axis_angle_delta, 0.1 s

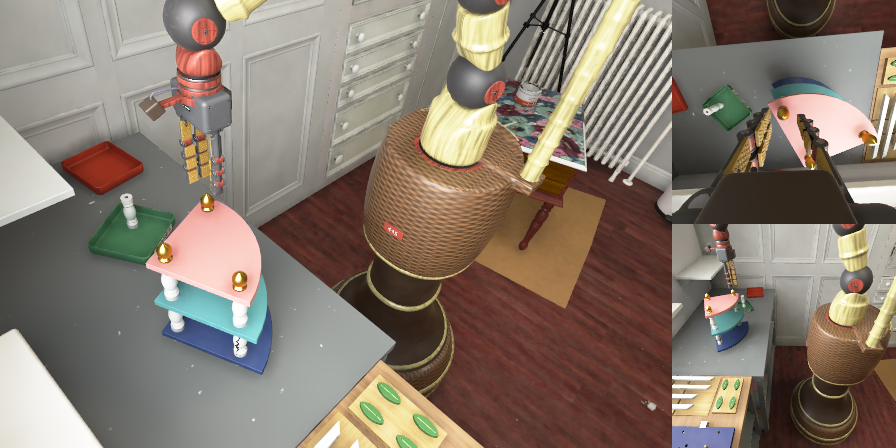R 626 -180 1080, 0 0 -100, 2 100 0, 42. Base. Camera 994 368 1628, -59 -41 -70, -67 73 14

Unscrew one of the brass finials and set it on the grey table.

position: 0.0 0.0 -0.2
